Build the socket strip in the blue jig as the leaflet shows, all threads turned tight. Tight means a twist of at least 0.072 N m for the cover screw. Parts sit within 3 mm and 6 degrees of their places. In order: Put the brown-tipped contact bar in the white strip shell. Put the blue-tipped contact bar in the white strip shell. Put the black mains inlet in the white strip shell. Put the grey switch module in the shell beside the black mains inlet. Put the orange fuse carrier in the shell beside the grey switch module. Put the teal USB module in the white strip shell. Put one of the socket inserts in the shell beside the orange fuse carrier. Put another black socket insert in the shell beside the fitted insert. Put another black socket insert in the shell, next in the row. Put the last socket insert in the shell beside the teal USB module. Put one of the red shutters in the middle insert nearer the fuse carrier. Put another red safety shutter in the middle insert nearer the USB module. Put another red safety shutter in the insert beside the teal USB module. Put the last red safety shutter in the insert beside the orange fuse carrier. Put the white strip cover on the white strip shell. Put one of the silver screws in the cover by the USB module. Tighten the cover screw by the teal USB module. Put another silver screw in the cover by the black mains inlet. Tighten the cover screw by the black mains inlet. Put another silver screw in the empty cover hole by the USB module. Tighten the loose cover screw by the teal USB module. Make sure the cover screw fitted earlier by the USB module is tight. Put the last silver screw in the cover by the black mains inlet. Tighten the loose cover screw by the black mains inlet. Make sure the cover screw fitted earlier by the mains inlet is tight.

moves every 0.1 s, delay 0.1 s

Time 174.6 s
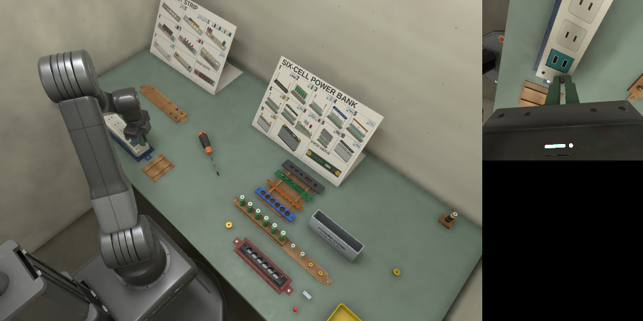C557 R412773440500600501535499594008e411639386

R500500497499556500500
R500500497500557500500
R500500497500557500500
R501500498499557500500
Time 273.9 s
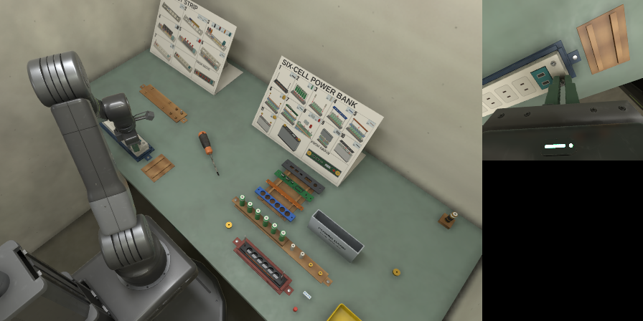C557 R405774433500600501535500406008e407637383

R498501498500559501500
R498501499500559501510
R498501499500558501505
R498501499500554501500
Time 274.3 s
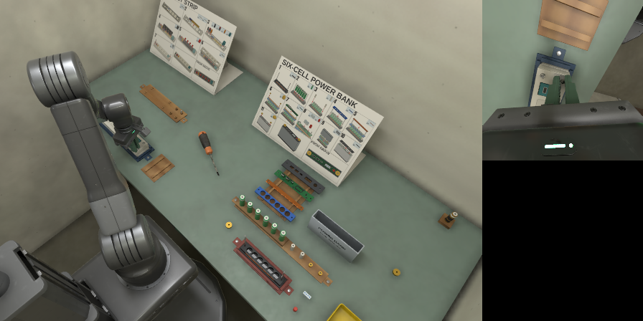C557 R405774433501600501453501412008e407637383

R499501499500535501500
R499501499500514501500
hold
hold
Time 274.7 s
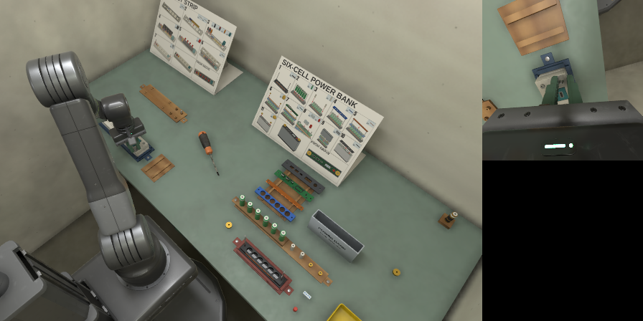C557 R405774433500600500416500446013e407637383

hold
hold
R500501500500477500500
R500501500500454500500
R501501499501444500500
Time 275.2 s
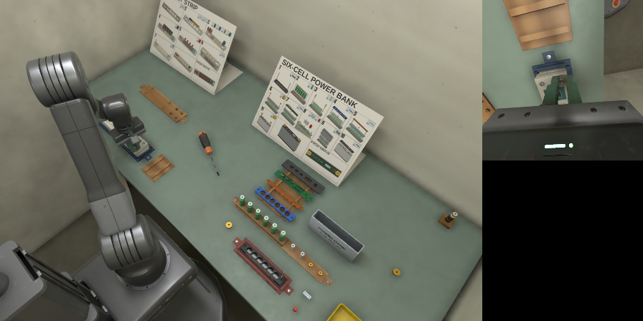C557 R405774433500600500430500429013e407637383

R501501499501443500500
R501501499500443500500
R502501499500443500500
R502501499500443500500
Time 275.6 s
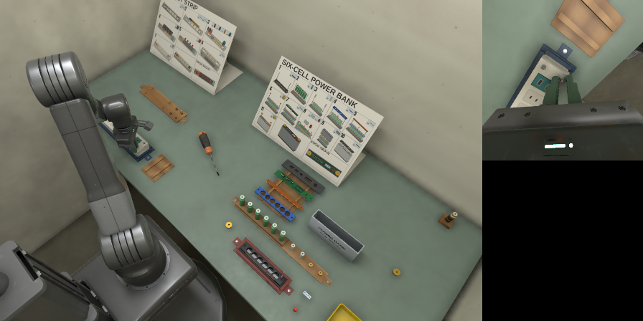C557 R404774433500600501495501400013e407637383

R501501499500443500500
R501501501501443499500
R501501501501443500500
R501501500500443500500
